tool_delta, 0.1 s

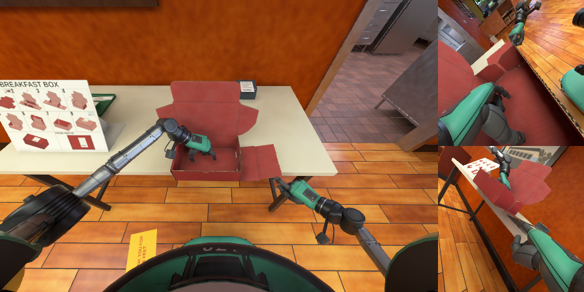R 260 597 223, -30 88 37, -57 -48 67, 0, tips 26 84 88, 27 143 98, 5 41 64, -10 38 59, -21 38 54. L -67 532 346, 1 100 1, -100 1 -7, 54, tips 15 0 124, 15 -94 126, 6 -44 74, -10 -41 66, -21 -39 60. Base. Head 0 48. Camera 1348, 0 79 62, 100 0 0

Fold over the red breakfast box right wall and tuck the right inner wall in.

R505533471503500500500t500500500i499501499m500499501r500500500l500500500 L504503515502502500485t506496502i501502500m500500500r500500500l500500499 B500500500
